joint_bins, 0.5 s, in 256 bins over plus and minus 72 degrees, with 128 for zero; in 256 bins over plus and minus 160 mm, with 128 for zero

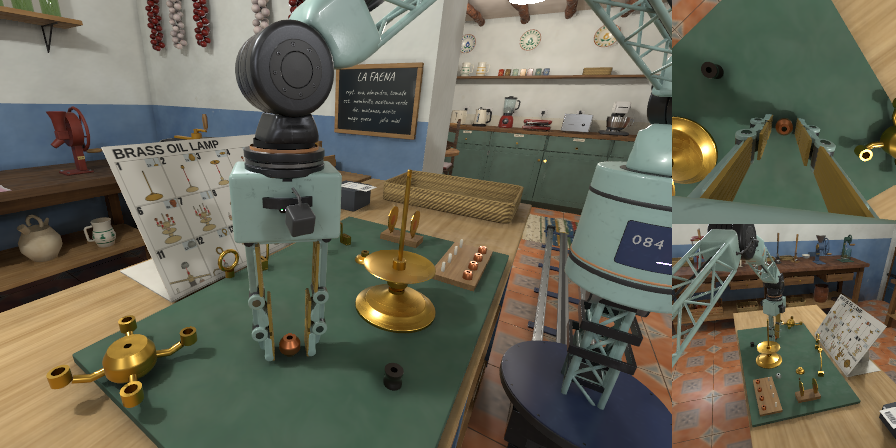R joints 30 65 62 0 53 -75, 898 -511 42, 0 0 -100, 70 -71 0, 44. Torso joints 162. Camera 1180 -260 355, -79 -50 -35, -55 84 3

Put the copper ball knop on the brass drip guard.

128 128 128 128 128 128 30 128
